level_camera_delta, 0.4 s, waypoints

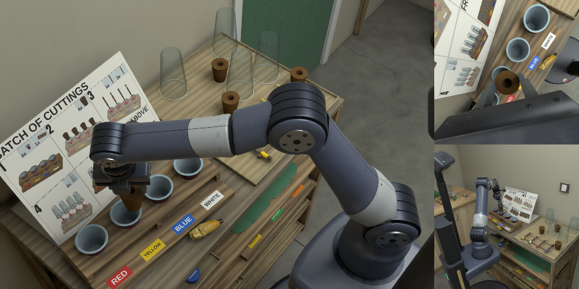R -187 944 607, 1 98 21, 100 -1 3, 52. Base. Camera 1139, 1 79 61, 100 -1 0

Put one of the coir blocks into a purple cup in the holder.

R410510431499475500494 B500500500
